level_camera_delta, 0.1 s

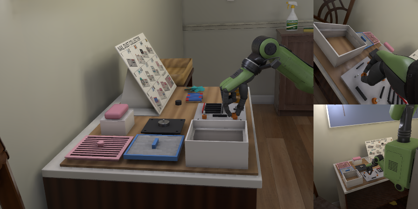R 222 380 1093, 0 100 0, -99 0 -15, 2, tips 15 35 124, 16 60 125, 7 45 62, -10 43 56. Base. Camera 1238, -2 30 95, 100 6 0

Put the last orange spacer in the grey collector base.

R500500499500500500498t501511496i501489497m500500500r500500500 B500500500
